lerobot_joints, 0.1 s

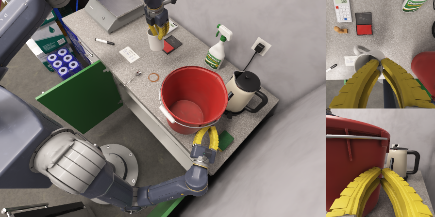R joints -8 15 56 124 -111 72 -61, 429 -531 1068, 98 21 8, 21 -97 -9, 0. L joints 110 -4 -103 62 -104 96 22, 687 -126 1181, 20 -5 -98, -23 -97 0, 3. Camera 99 -452 1773, 39 18 -90, 49 -87 4
{"right_j1.pos": -8.0, "right_j2.pos": 14.5, "right_j3.pos": 56.1, "right_j4.pos": 123.7, "right_j5.pos": -110.6, "right_j6.pos": 71.5, "right_j7.pos": -60.9, "right_grip.pos": 0, "left_j1.pos": 109.6, "left_j2.pos": -3.6, "left_j3.pos": -102.6, "left_j4.pos": 62.0, "left_j5.pos": -104.2, "left_j6.pos": 95.7, "left_j7.pos": 21.7, "left_grip.pos": 3}

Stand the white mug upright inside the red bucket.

{"right_j1.pos": -7.2, "right_j2.pos": 14.4, "right_j3.pos": 53.1, "right_j4.pos": 124.3, "right_j5.pos": -111.1, "right_j6.pos": 71.8, "right_j7.pos": -60.8, "right_grip.pos": 0, "left_j1.pos": 112.7, "left_j2.pos": -3.2, "left_j3.pos": -101.1, "left_j4.pos": 62.6, "left_j5.pos": -102.9, "left_j6.pos": 98.3, "left_j7.pos": 17.3, "left_grip.pos": 0}
